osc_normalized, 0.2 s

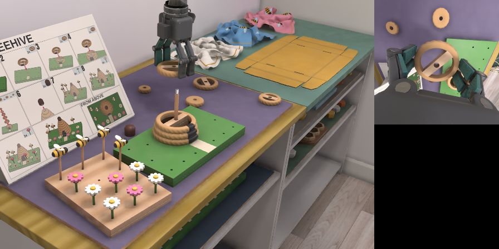R 780 -372 916, 0 0 -100, -87 50 0, 92. Camera 350 752 1414, 28 -83 -49, -94 -35 5

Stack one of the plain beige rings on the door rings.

[-0.102, 0.233, 0.131, -0.006, -0.011, 0.283, -0.42]
